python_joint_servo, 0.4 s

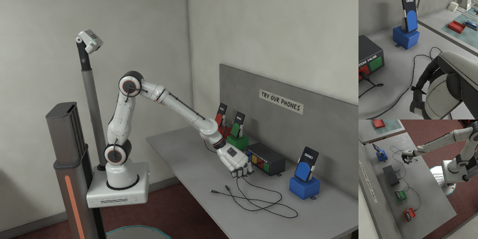R joints 7 13 118 -46 21 81, 661 -83 857, 20 25 -95, 63 -78 -7, 0, tips 25 53 154, 26 78 156, 9 64 89, -14 61 79, -31 60 72. Torso joints 419. Base. Camera 348 -1332 1697, 2 92 -38, 100 -5 -7
arm.servo_j([0.123, 0.219, 2.063, -0.802, 0.363, 1.418])
arm.gripper.move(0.000)
arm.move_thumb(0.025, 0.053, 0.154)
arm.move_index(0.026, 0.078, 0.156)
arm.move_middle(0.009, 0.064, 0.089)
arm.move_ring(-0.014, 0.061, 0.079)
arm.move_little(-0.031, 0.060, 0.072)
torso.move(0.419)
base.move(0.000, 0.000, 0.000)

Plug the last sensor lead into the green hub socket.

arm.servo_j([0.080, 0.369, 1.818, -0.565, 0.676, 1.401])
arm.move_thumb(0.027, 0.073, 0.144)
arm.move_index(0.030, 0.059, 0.145)
